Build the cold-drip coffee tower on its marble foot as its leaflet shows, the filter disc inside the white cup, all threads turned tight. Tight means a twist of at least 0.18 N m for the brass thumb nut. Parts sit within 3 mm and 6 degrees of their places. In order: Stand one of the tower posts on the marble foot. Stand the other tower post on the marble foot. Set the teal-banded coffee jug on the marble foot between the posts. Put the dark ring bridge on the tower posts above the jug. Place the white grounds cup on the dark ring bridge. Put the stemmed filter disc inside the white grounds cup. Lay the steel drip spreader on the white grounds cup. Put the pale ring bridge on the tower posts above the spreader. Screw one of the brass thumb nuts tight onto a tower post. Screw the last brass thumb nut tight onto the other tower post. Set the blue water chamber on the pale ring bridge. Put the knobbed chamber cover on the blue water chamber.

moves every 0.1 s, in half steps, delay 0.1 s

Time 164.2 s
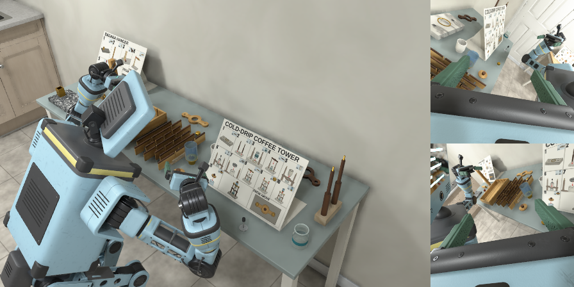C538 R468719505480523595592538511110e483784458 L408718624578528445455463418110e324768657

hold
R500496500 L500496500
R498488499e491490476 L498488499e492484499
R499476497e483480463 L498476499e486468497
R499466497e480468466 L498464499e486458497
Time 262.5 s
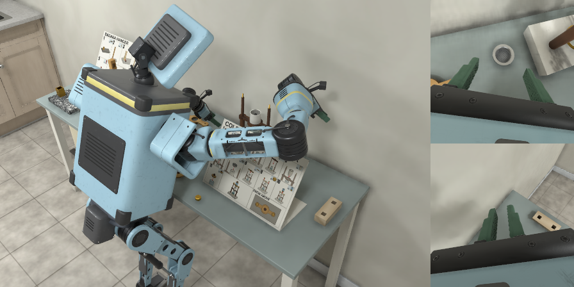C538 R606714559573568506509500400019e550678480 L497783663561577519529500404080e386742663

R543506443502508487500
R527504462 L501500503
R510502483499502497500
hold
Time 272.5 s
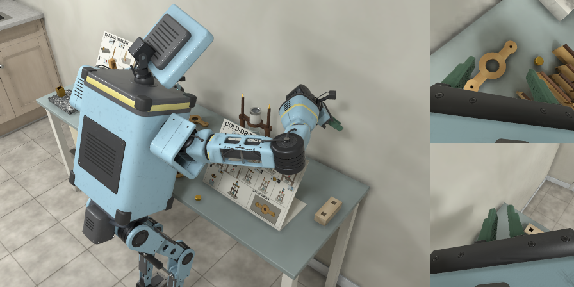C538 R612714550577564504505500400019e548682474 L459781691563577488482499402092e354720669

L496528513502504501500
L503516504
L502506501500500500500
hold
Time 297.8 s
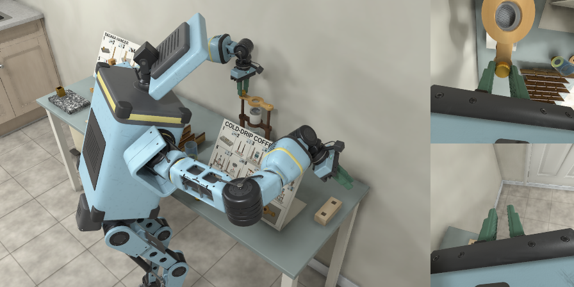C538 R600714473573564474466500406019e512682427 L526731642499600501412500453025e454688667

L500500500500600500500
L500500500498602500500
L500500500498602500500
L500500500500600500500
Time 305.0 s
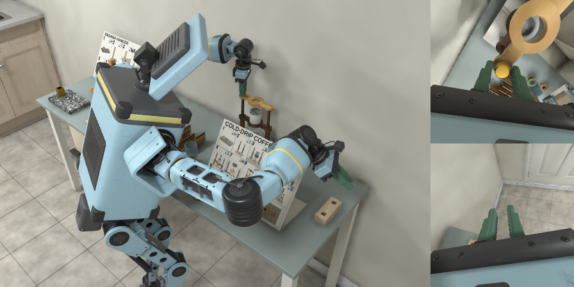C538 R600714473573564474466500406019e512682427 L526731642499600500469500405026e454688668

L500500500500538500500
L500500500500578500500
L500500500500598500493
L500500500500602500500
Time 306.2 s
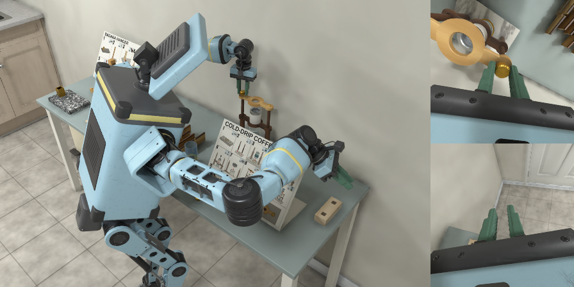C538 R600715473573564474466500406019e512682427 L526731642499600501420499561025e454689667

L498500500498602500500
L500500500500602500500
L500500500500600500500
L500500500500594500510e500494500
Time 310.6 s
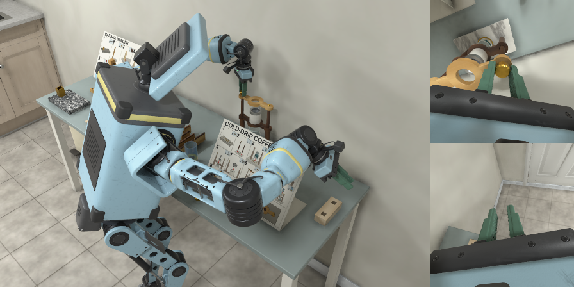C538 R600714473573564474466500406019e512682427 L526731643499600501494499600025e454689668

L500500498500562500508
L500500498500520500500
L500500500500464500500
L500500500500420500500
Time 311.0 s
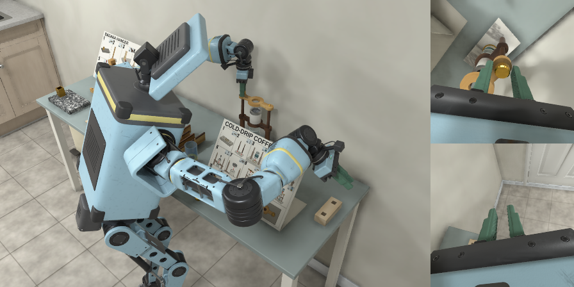C538 R600714473573564474466500406019e512682427 L526731642499600501509499600033e454689668

L500500500500402500500
L500500500500400500500e498492500
L500500500500400500500
L500500502500400500500
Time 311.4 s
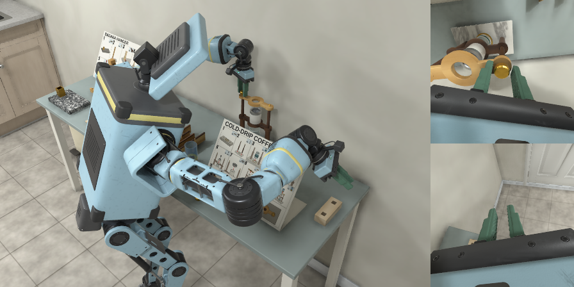C538 R600714473573564474466500406019e512682427 L526731642500600501439499579033e454688668

L500502502500400500500
L500498500500400500500
L500498498500400500500
L500500500500400500500
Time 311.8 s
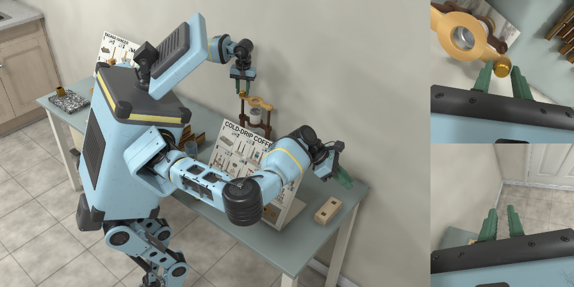C538 R600715473573564474466500406019e512682427 L526731642499600501401499516033e454689668

L500500500500398500500
L500500500500398500500
L500500500500400500500e500492500
L500500500500400500500
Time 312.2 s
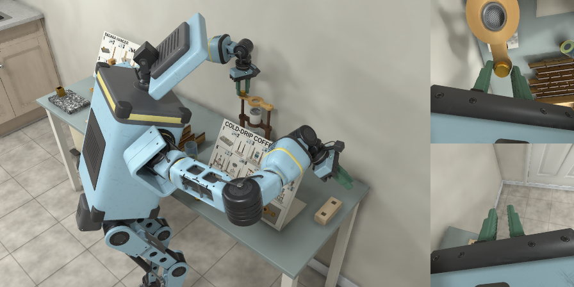C538 R600715473573564474466500406019e512682427 L526731642499600501418500443033e454688668

L500500500500400500500
L500502500500406500500
L500502500500440500500
L500502500500478500487
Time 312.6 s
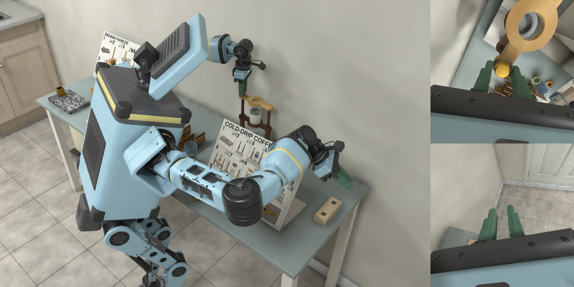C538 R600714473573564474466500406019e512682427 L526731642500600501468501405033e454688668

L500502500500494500500
L500500500500502500500
L500500500500540500500
L500500500500580500493
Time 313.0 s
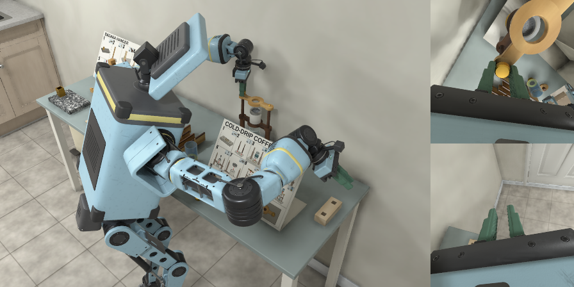C538 R600715473573564474466500406019e512682427 L526731642500600501459500409025e454688668

L500500500500596500504
L500500500500600500500
L500500500500602500500
L500500500500600500500e500496500
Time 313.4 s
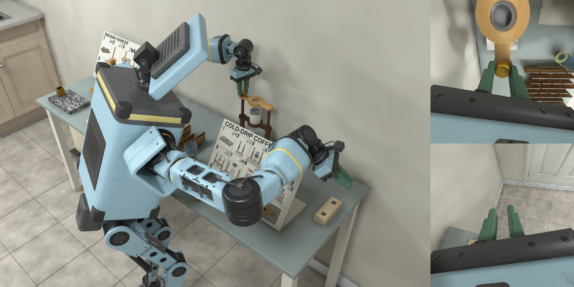C538 R600715473573564474466500406019e512682427 L526731642500600501408500461025e454689668

L500500500500600500500
L500500500500602500500
L500500500500602500500
L500500500500602500500
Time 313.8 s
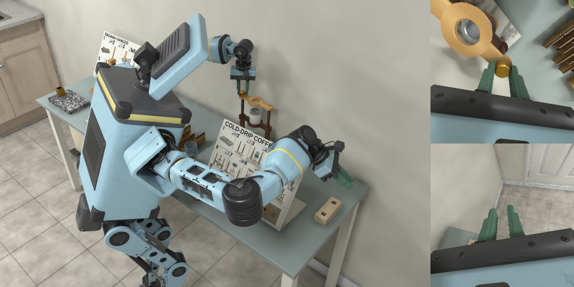C538 R600714473573564474466500406019e512682427 L526731642499600501407499536025e454689668

L500500500500600500500
L500500500500600500500
L500500500500602500500
L500500500500600500500
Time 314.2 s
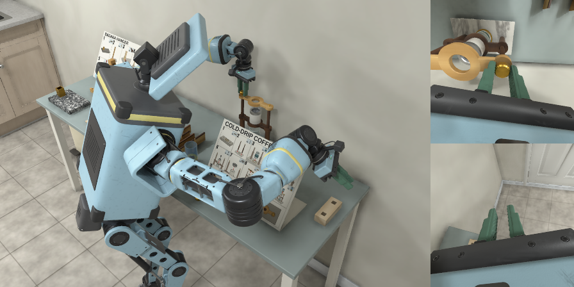C538 R600714473573564474466500406019e512682427 L526731642500600501457499590025e454689668

L500500500500600500500e500494500
L500500500500594500500
L498500500500560500500
hold
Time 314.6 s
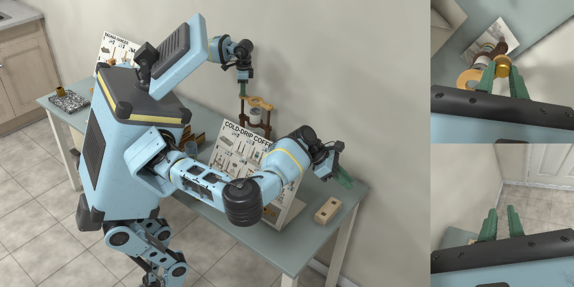C538 R600715473573564474466500406019e512682427 L526731642500600501519499598025e454689668

L500500500
hold
hold
L500500500500504502510
L500500500500500502508
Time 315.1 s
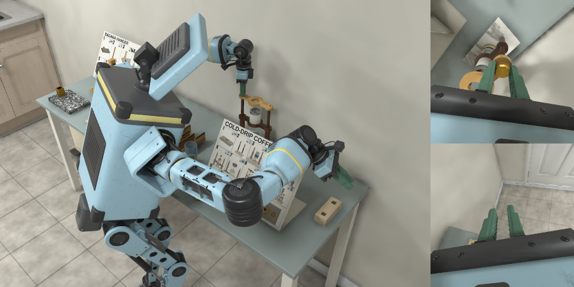C538 R600714473573564474466500406019e512682427 L526731642500600501520499598026e454689668

L500500500500462500500
L500500500500422500500
L500500500500404500500
L500500500500400500500
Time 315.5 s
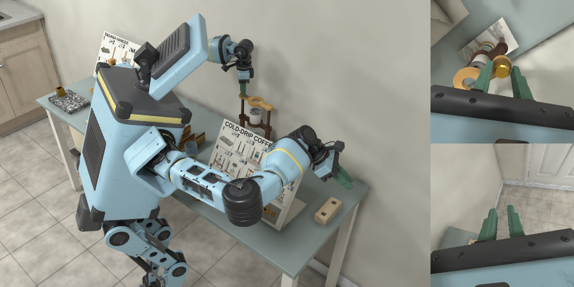C538 R600714473573564474466500406019e512682427 L526731642499600501483499598033e454689667

L500500500500398500500
L500500500500398500500
L500500500500400500500
L500500500500400500500e498492500
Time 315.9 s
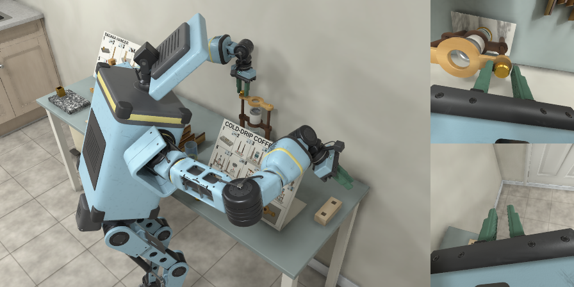C538 R600714473573564474466500406019e512682427 L526731642499600501419499559033e454689668

L500500500500398500500
L500498500500398500500
L500502500500398500500
L500500500500400500500
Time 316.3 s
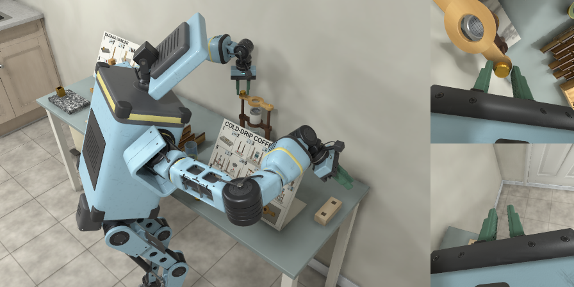C538 R600715473573564474466500406019e512682427 L526731642499600501401499487033e454688668

L500500500500400500500
L500500500500400500500
L500500500500400500500
L500500500500404500487
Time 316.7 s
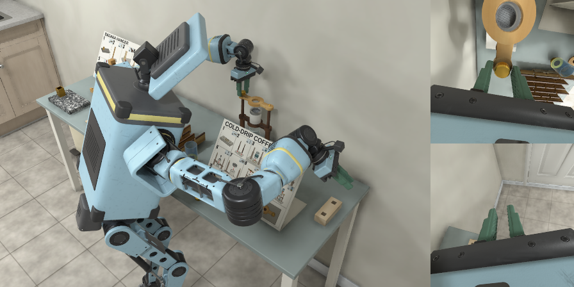C538 R600714473573564474466500406019e512682427 L526731642500600500437500422033e454688668

L500500500500438500500
L500500500500480500500
L500500500500536500500
L500500500500580500500e500494500
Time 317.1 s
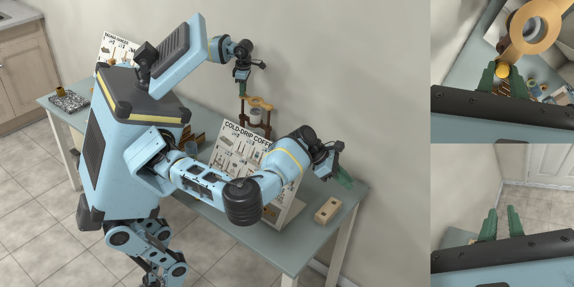C538 R600714473573564474466500406019e512682427 L526731642500600500466500406025e454689668

L500500500500598500493
L500500500500600500500
L500500500500600500500
L500500500500600500500
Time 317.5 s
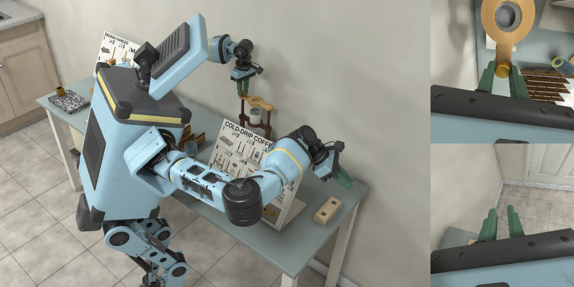C538 R600714473573564474466500406019e512682427 L526731642499600501412500452025e454688668

L500500500500600500504
L500500500500600500500
L500500500500602500500
L500500500500602500500
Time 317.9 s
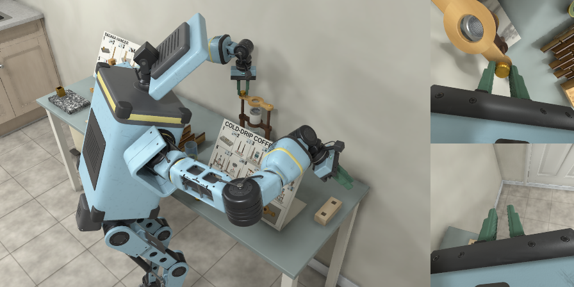C538 R600714473573564474466500406019e512682427 L526731642499600501403499526025e454689667

L500500500500602500500e498496500
L500500500500600500500
L498500500500600500500
L498500500498602500500
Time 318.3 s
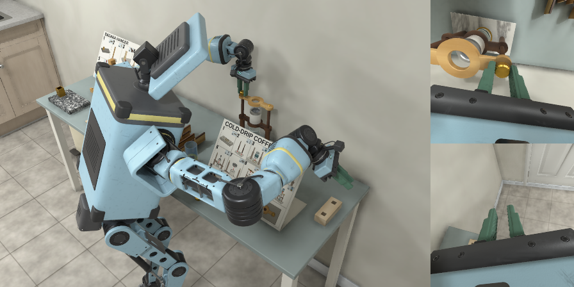C538 R600714473573564474466500406019e512682427 L526731642499600501448499586025e454689667

L500500500498602500500
L500500500500594500510
L500498498500560500508
L500498500500518500500
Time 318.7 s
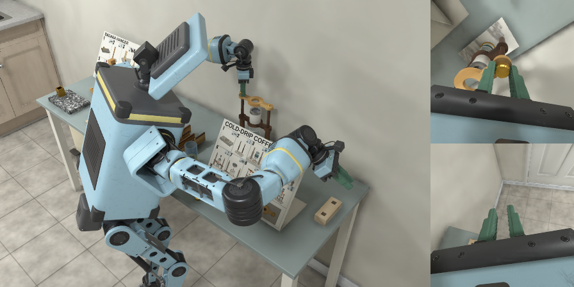C538 R600715473573564474466500406019e512682427 L526731642499600501517499599032e454690667

L500500500500466500500
L500500500500422500500
L500500500500402500500e498494502
L500500500500400500500
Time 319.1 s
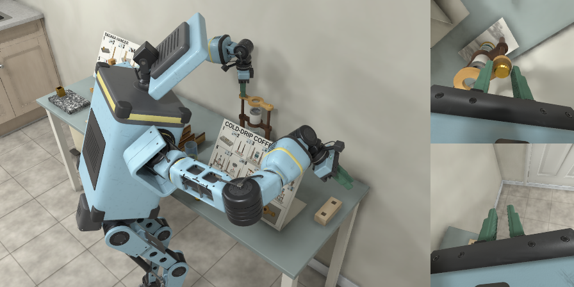C538 R600714473573564474466500406019e512682427 L526731642499600501482499598033e454689668

L500500500500400500500
L500498500500400500500
L500500500500398500500
L500502500500398500500
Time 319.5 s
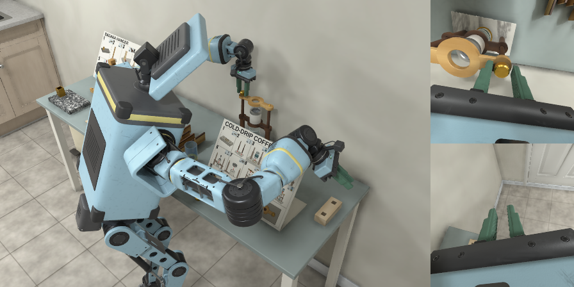C538 R600714473573564474466500406019e512682427 L526731642499600501419499559033e454689668

L500502500500400500500
L500500500500400500500
L500498500500400500500e498492500
L500500500500400500500
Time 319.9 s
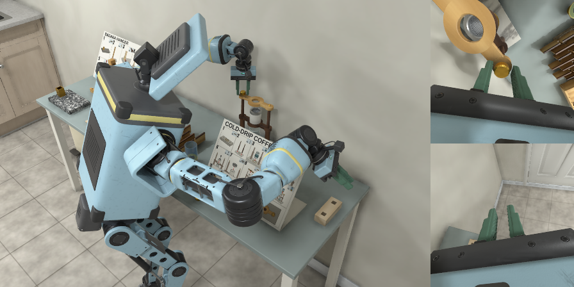C538 R600715473573564474466500406019e512682427 L526731642499600501401499487033e454688668

L500500500500400500500
L500502500500400502500
L500500500500398500500
L500500500500406500500
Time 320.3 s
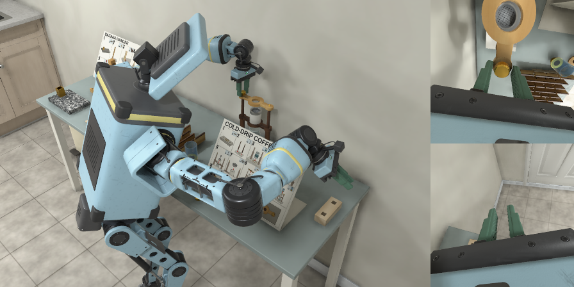C538 R600715473573564474466500406019e512682427 L526731642499600501437500422033e454688668

L500500500500442500500
L500500500500480500500
hold
hold
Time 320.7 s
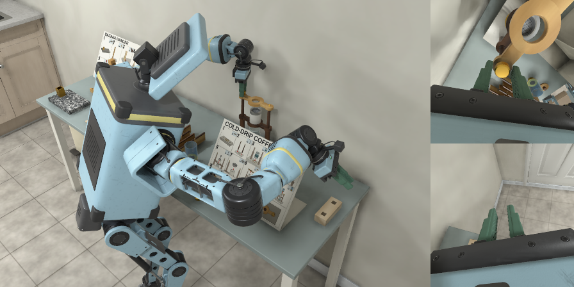C538 R600714473573564474466500406019e512682427 L526731642499600500469500405033e454688668

hold
L500502500500500500487
L500502500500496500500
L500500500500502500500
L500500500500538500500
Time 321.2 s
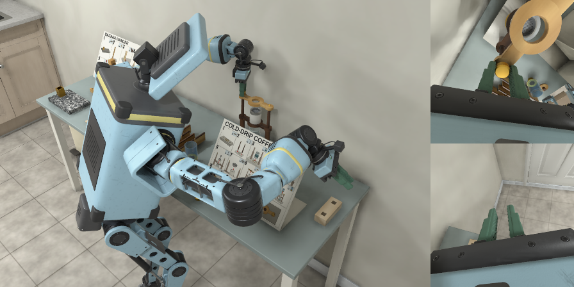C538 R600714473573564474466500406019e512682427 L526731642499600500470500405025e454688668

L500500500500578500500
L500500500500598500493
L500500500500600500504e500496500
L500500500500600500500
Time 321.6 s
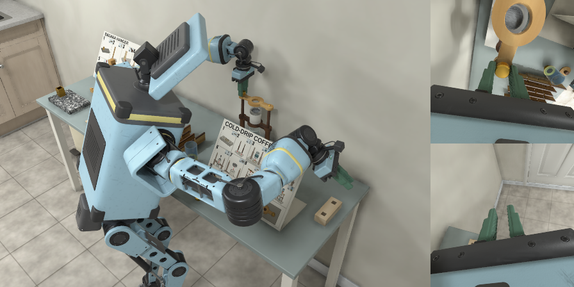C538 R600715473573564474466500406019e512682427 L526731642499600501422500437025e454688668

L500500500500600500500
L500500500500600500500
L500500500500600500500
L500500500500602500500
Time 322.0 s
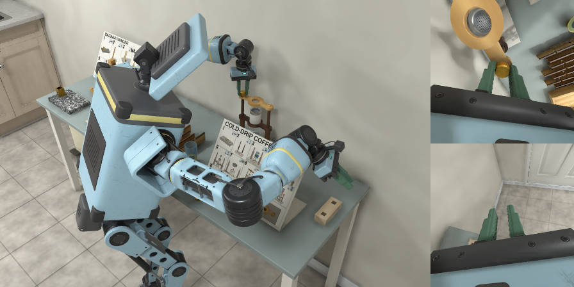C538 R600714473573564474466500406019e512682427 L526731642499600501400499507025e454689668

L500500500498602500500
L500500500498600500500
L500500500500600500500e498496500
L500500500500600500500
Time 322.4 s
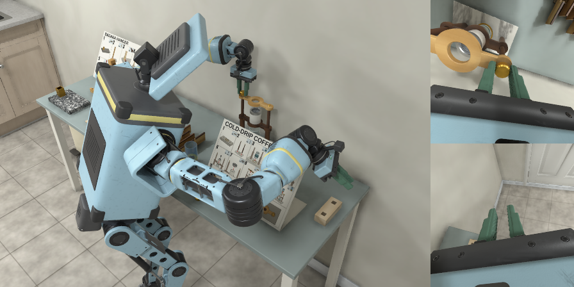C538 R600715473573564474466500406019e512682427 L526731643499600501433499574025e454689668

L500500500500602500500
L500500500500600500500
L500500500500594500510
L500500500498562500508
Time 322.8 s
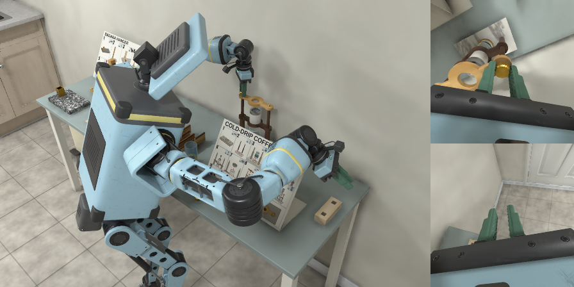C538 R600715473573564474466500406019e512682427 L526731643499600501502499600025e454689667

L498500500498520500500
L500500500500466500500
L500500500502420500500
L500500500500402500500
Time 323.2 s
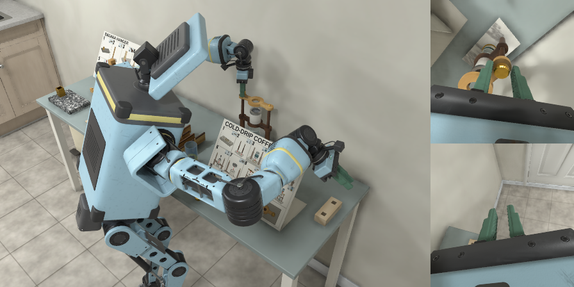C538 R600714473573564474466500406019e512682427 L526731642499600501501499600033e454690668

L500500500500400500500e500492500
L500500500500400500500
L500500500500400500500
L500500500500400500500
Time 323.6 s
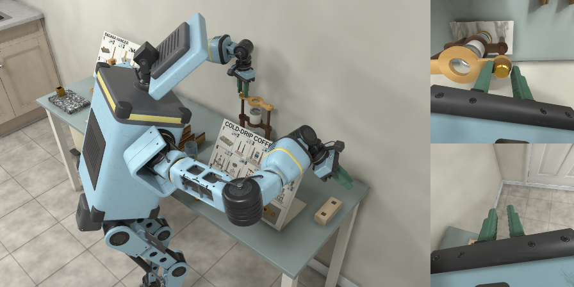C538 R600714473573564474466500406019e512682427 L526731642499600501432499573033e454689668

L500500500500398500500
L500500500500398500500
L500500500500400500500
L500500500500400500500
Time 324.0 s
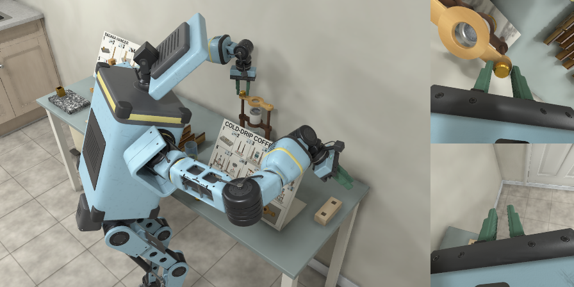C538 R600714473573564474466500406019e512682427 L526731642499600501400499506033e454689668

L500500500500400500500
L500500500500398500500e500492500
L500500500500398500500
L500498500500400500500
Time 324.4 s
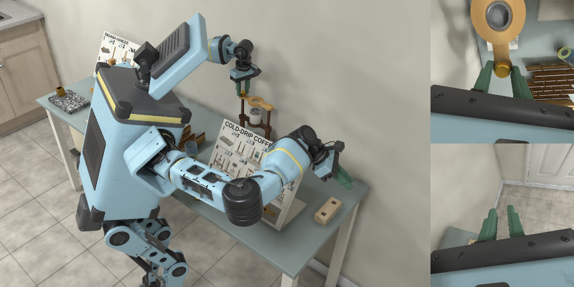C538 R600715473573564474466500406019e512682427 L526731642499600501424500435033e454688668

L500500500500406500486
L500500500500438500500
L500500500500480500500
L500500500500534500500
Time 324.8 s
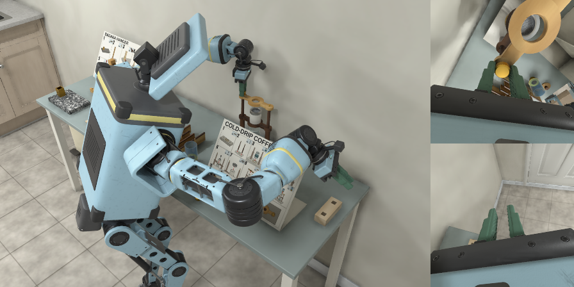C538 R600714473573564474466500406019e512682427 L526731642500600501470501405026e454688668

L500500500500578500500
L500500500500596500500
L500500500500598500490
L500500500500598500500
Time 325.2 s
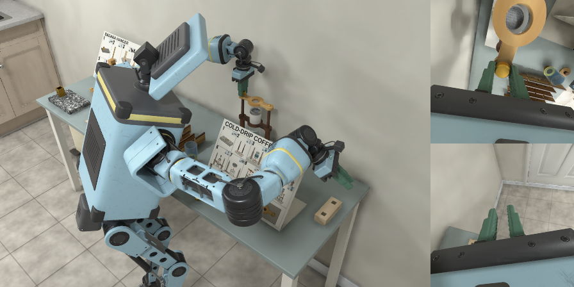C538 R600714473573564474466500406019e512682427 L526731642500600501424500435025e454689668

L500500500500598500500e500496500
L500500500500598500500
L498500500500598500500
L498500500500598500500
